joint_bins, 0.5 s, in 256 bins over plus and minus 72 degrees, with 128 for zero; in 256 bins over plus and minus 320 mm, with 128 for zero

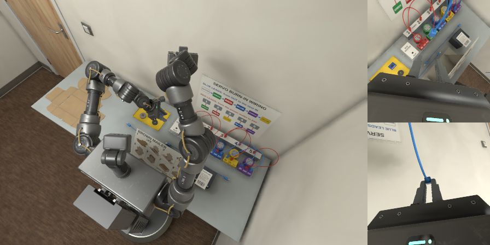R joints 157 2 -97 51 -74 31 -52, 533 7 804, 71 41 -57, -50 87 0, 14. L joints 113 29 -77 130 -70 5 140, 444 46 384, 29 -49 -82, -86 -50 -1, 34. Torso joints 757. Base. Camera -38 -296 1404, 44 20 -88, 51 -86 6

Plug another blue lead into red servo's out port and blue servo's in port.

128 128 128 128 128 128 128 0 128 128 128 128 128 128 128 78 128 128 128 128
